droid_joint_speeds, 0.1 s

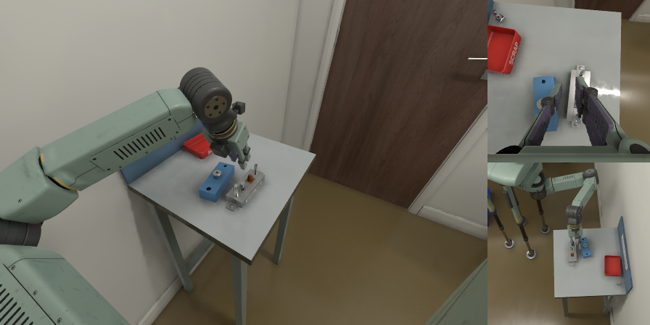R joints -35 100 65 120 84 82 -32, 628 -266 107, 26 -40 -88, -84 -54 -1, 23. Torso joints 519. Base. Camera 230 -44 460, 67 -40 -63, -51 -86 0

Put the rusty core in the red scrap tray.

[0.21, 0.01, 0.07, -0.14, -0.13, 0.02, 0.10, 0.81, 0.000, 0.000, 0.000, 0.00]
